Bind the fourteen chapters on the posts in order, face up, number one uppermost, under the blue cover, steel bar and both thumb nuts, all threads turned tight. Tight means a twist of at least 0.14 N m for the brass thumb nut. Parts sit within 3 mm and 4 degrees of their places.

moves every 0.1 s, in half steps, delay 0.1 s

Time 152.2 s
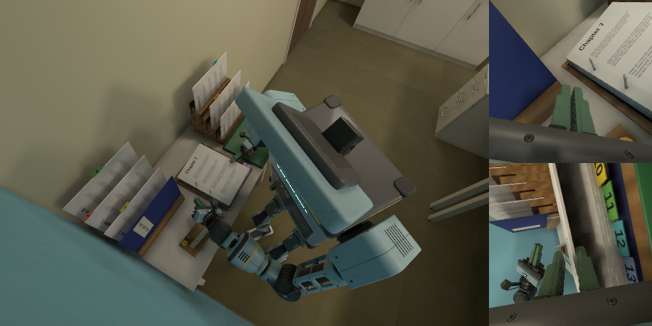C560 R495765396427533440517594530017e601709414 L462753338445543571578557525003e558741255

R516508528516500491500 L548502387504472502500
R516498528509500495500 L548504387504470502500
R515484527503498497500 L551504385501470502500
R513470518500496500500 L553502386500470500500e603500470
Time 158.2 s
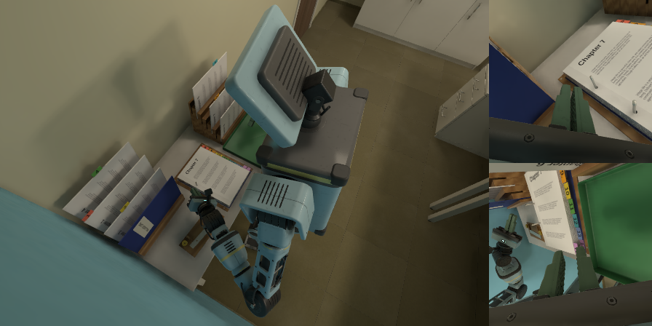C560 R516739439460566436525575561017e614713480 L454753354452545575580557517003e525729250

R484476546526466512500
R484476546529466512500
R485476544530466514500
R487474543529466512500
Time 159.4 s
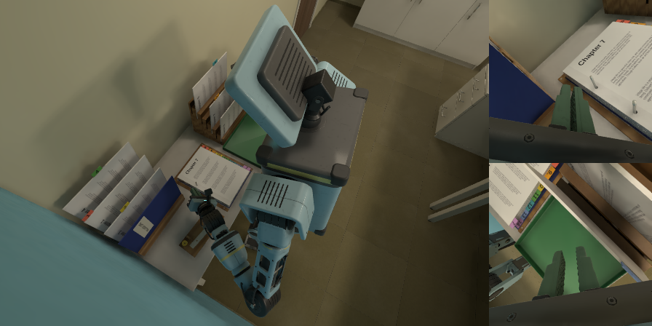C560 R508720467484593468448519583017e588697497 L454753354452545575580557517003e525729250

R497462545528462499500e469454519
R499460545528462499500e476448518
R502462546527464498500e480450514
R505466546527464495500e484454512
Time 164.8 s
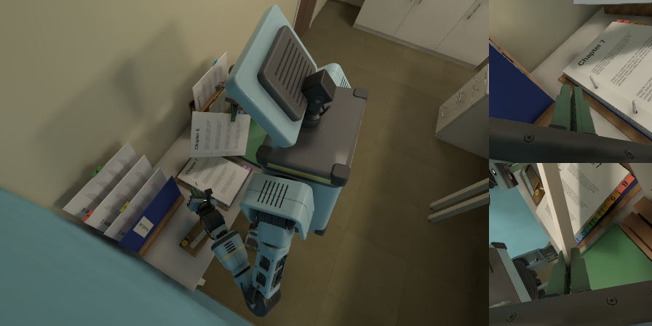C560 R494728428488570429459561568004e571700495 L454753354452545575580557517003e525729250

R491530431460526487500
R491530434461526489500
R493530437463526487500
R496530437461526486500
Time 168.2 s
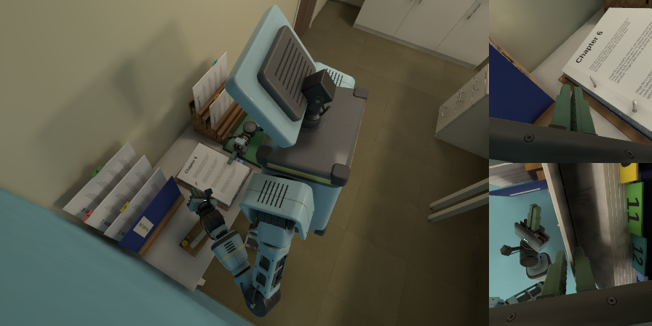C560 R492763393453520414510598517017e587734468 L454753354452545575580557517003e525729250

hold
hold
R505506506507500496500
R510512515513500494500
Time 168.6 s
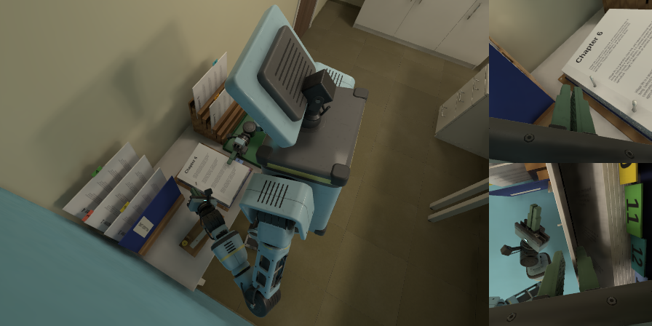C560 R492763393453522414511598519017e587733469 L454753354452545575580557517003e525729250

R516516531516500491500
R522518544516500491500
R527512550515500493500
R529506552512500492500e518460540
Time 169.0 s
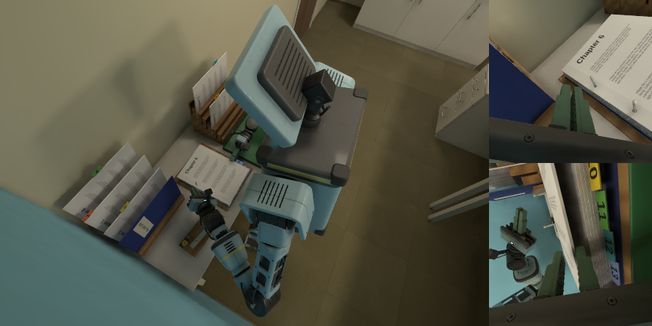C560 R497767402455534418517594530017e589726477 L454753354452545575580557517003e525729250

R525486547507498496500
R519462544506496500500
R508436546514488504500
R497418552524480506500
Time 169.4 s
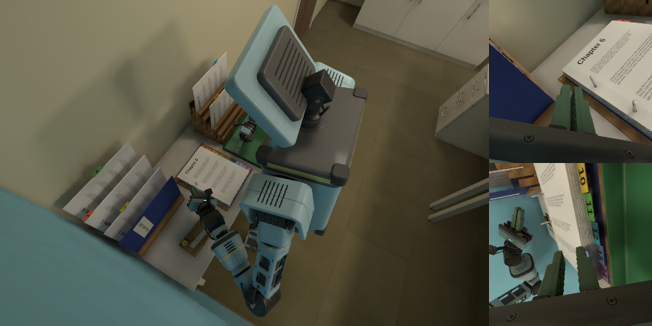C560 R501759412458541419516591538017e592716486 L455753354452545575580557517003e525729250

R489406557529474509500
R483404557533470511500
R479406558536468511500
R477408559536468508500
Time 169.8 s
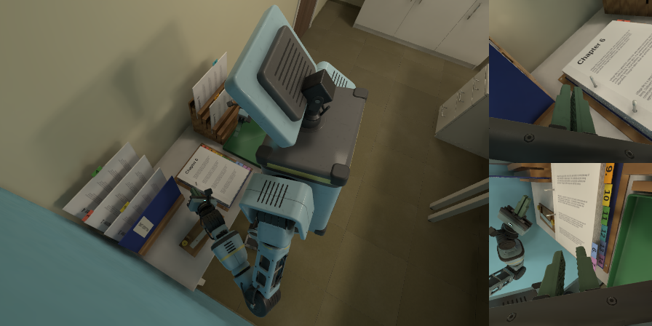C560 R498738425471558424498579561017e585703494 L454753354452545575580557517003e525730250

R477412562536468508500
R474416565535468510500
R474420567535468510500
R472426572536468508500
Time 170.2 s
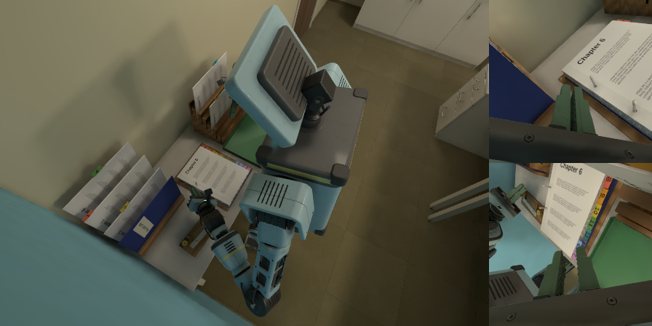C560 R493719439484576437477559577017e573695498 L454753354452545575580557517003e525730250

R469430574536466508500
R469434577535466510500
R468436583535466510500e445450500
R469438587535466510500e453436501
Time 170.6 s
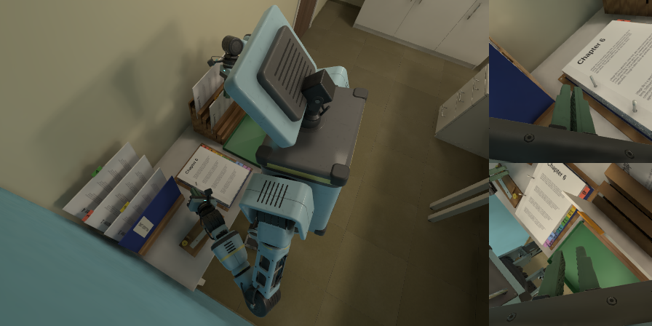C560 R487706454491588454456538581017e562688498 L454753354452545575580557517003e525730250

R470440591533466508500e466418503
R473442594533466508500e478408505
R478438600535464507500e489404502
R485436605534464505500e493408498
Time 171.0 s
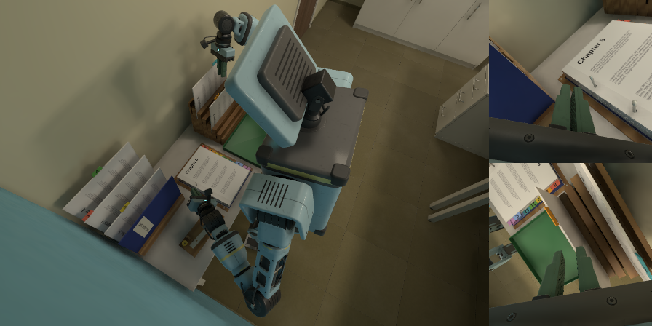C560 R480691478495598479431512571017e553666499 L455753354452545575581557517003e525729250

R490434606530464504500e496414493
R494450597524468500500e495434491
R497466579521474500500e499454493
R498494557516482500500e500478497
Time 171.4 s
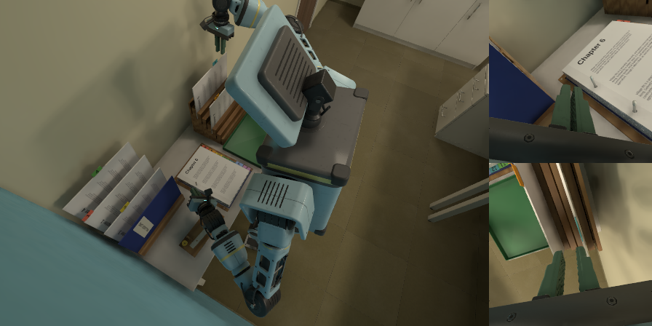C560 R479679499497600497415499553017e553651497 L455753354452545575581557517003e525730250

R499514533508490501500e506494500
R499526517506494500500
R499520508
hold
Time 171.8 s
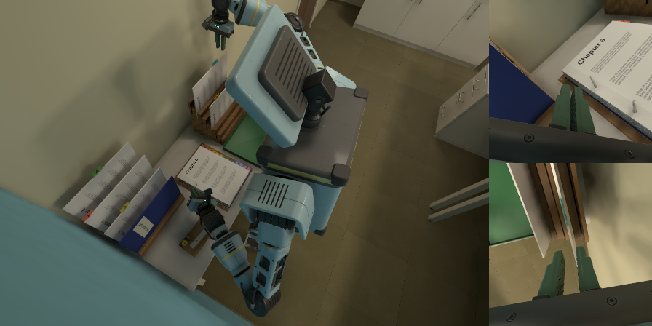C560 R479683504497600501413497548017e554651497 L454753354452545575580557517003e525729250

hold
R500500497
hold
R499504498500500500497
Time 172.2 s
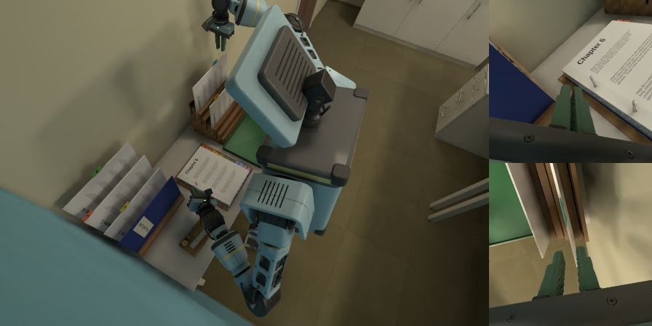C560 R479683503497600501413497548017e554651498 L454753354452545575580557517003e525729250

R495512494
R491524487
R487538479
R484546475
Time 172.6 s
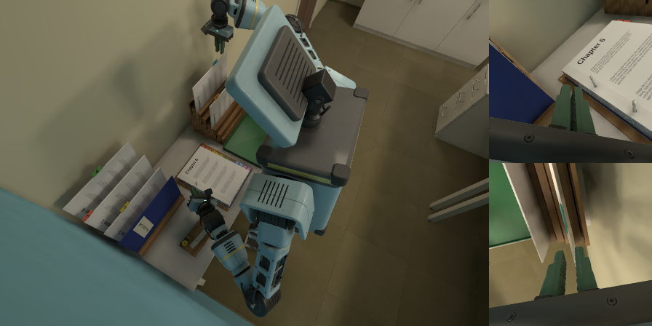C560 R477688501497600501413497549014e553654498 L454753354452545575580557517003e525729250

R486544478
R492542481499500498500
R494542484
R493542485
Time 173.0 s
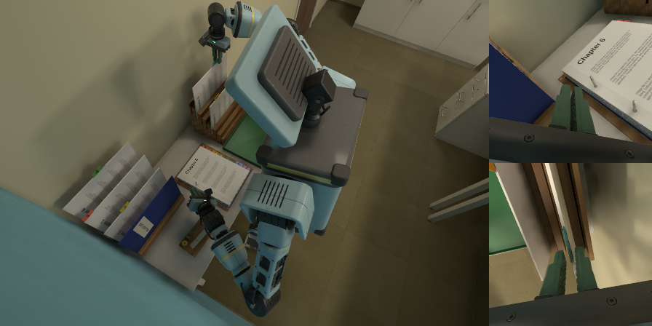C560 R475698496498600501413498548014e551658498 L454753354452545575580557517003e525729250

R494538487
R497530490499500498500
R498518494
hold
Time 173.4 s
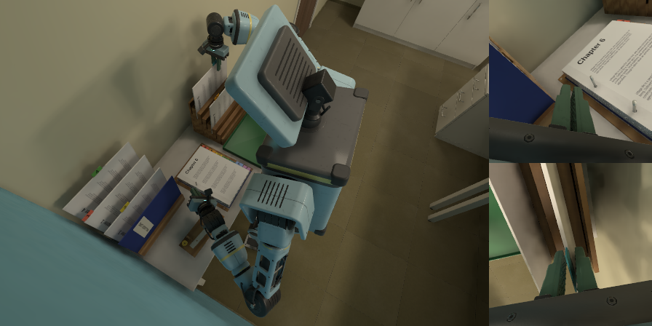C560 R474704494499600500413499548014e550660498 L454753354452545575580557517003e525729250

hold
R500498500500500500486
hold
R500500500
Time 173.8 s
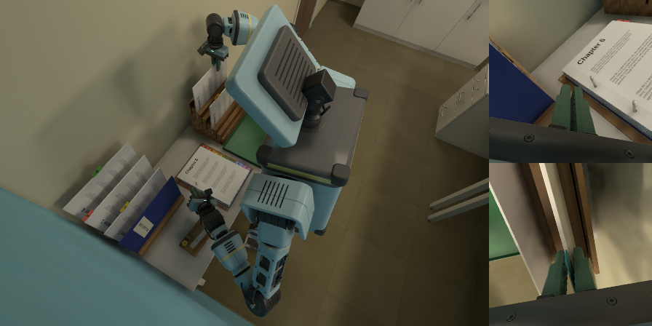C560 R474704494499600500413499548004e550660497 L454753354452545575580557517003e525729250

hold
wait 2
R500486500e502486499
R500470500
R502456499501500502500
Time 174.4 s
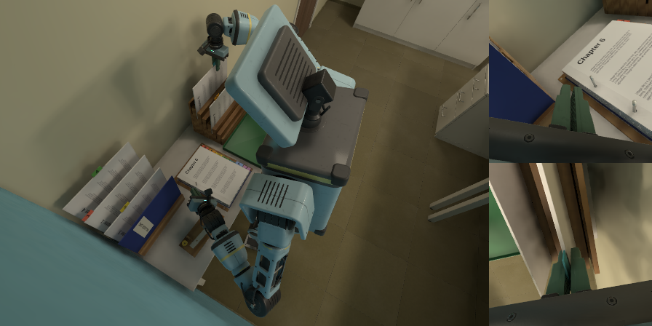C560 R474702494499600501413499548004e550658497 L454753354452545575580557517003e525729250

R502452499
R502440499
R500430497498500501500
R501430489498504504500
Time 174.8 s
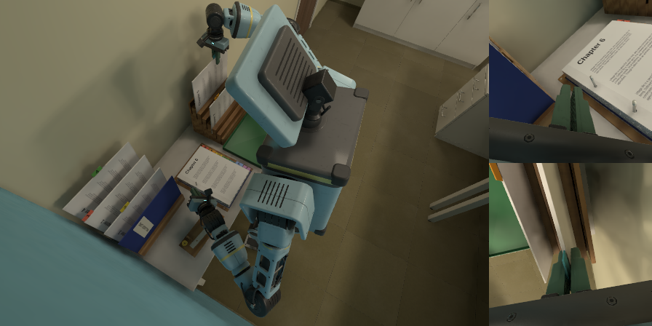C560 R474691494499600501412498548004e549653496 L454753354452545575580557517003e525729250

R502434477497510508500
R502434451492518518500
R504430425488526523500e525474505
R510426410485532523500
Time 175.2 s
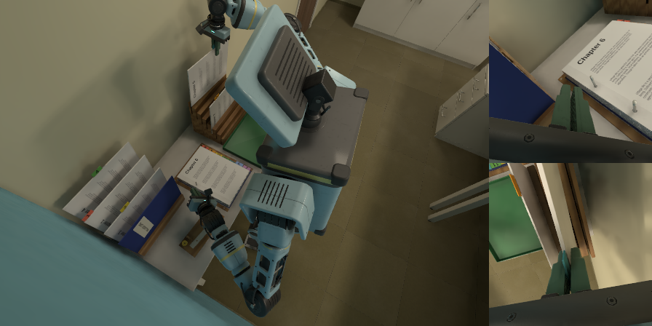C560 R474676486489599498419492558004e552648496 L454753354452545575581557517003e525729250

R512428400483536520500
R512436395479536513500
R512448395475534505500
R508472396474532501500
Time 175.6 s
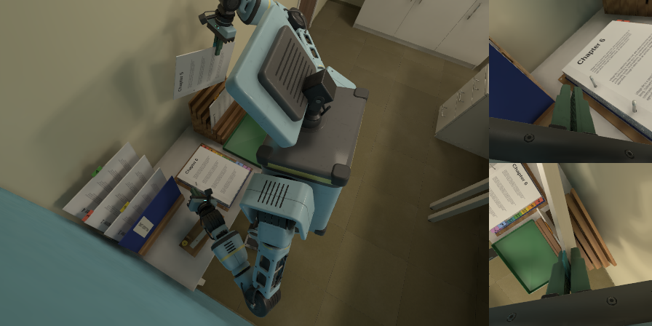C560 R477661464475596490438492578004e553644495 L454753354452545575580557517003e525729250

R502496395470530496500e484488490
R495526396465528493500
R490548396462526493500
R485568400461524491500
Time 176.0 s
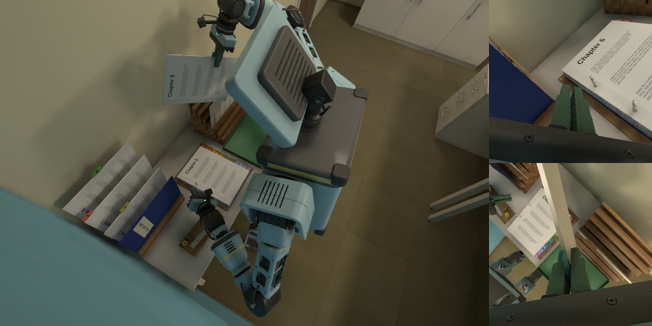C560 R477663441473593474458513590004e549645494 L454753354452545575580557517003e525729250

R483580404458522491500
R481590411458522491500e485554505
R482594418457520492500
R486594425455518491500
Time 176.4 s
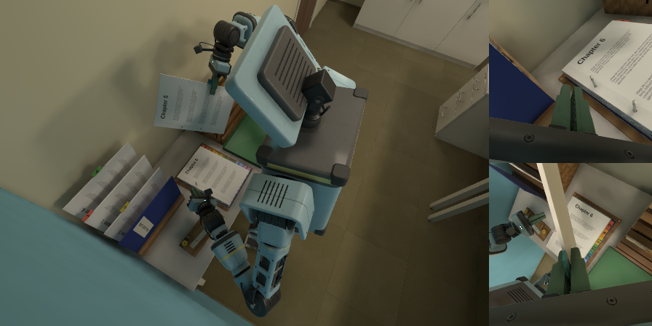C560 R473680420473583452475543587004e545656495 L454753354452545575580557517003e525729250

R490596433455518491500
R493594440454518492500
R500594445454516492500e513582502
R505594451455516494500
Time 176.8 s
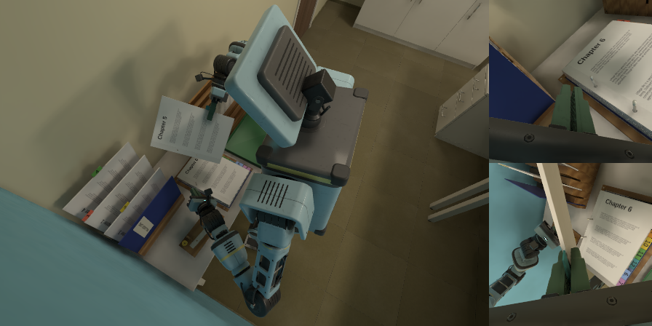C560 R471701406470564430490571569004e545674495 L454753354452545575581557517003e525729250

R513594457455516494500
R525594465456516495500
R536596472458516494500
R541584480463514497500e561588485
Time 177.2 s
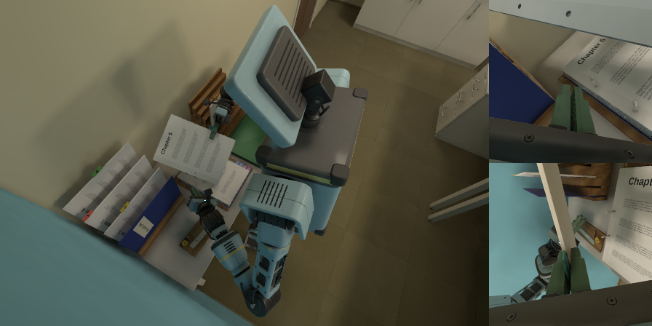C560 R475721397463540416500591543004e554696493 L454753354452545575580557517003e525730250

R542574488470510499500
R542568490476508500500
R546570492476508500500
R549570495477508501500
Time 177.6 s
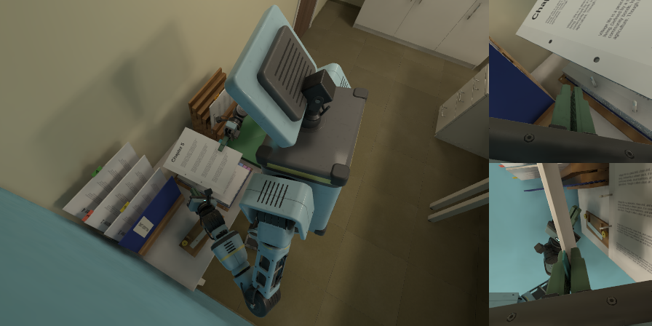C560 R484737394456521413504598521004e570714487 L454753354452545575581557517003e525729250

R543570498482506500500
R530566498487504500500
R517556498
R506542498498502501500
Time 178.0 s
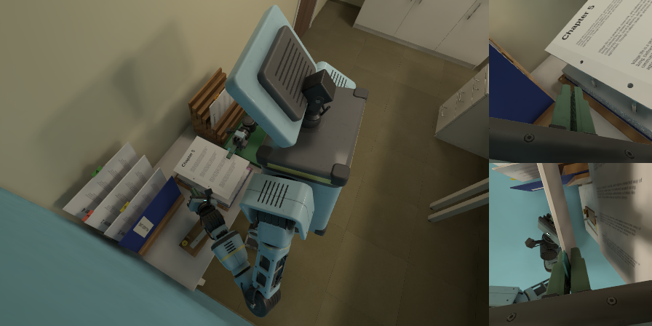C560 R492752393453510413505599509004e583727477 L455753354452545575580557517003e525729250

R502526499
hold
R500502500
hold
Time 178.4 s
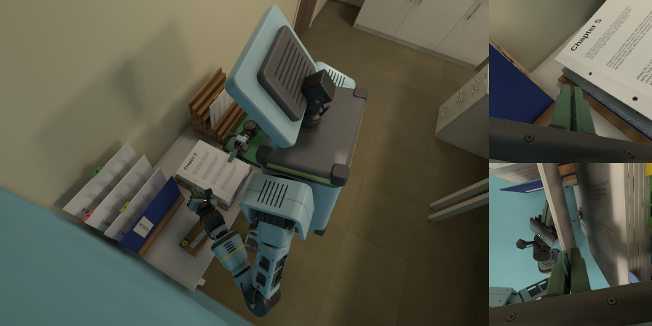C560 R493757393452511413505599509004e584728475 L454753354452545575580557517003e525729250

hold
R499502498498500501500
R500504500
R500508500
R500510500
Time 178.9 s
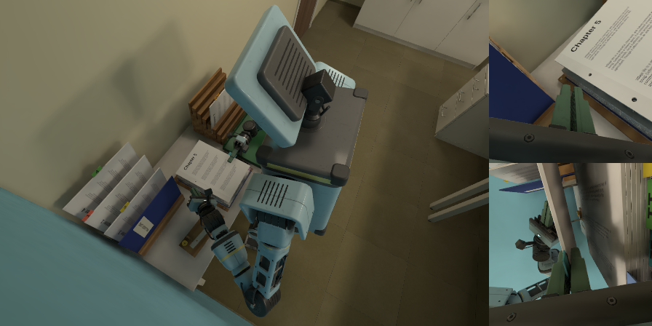C560 R493758393452510413505599509004e584729474 L454753354452545575580557517003e525729250

R500512500
R499510498
R499506498
hold
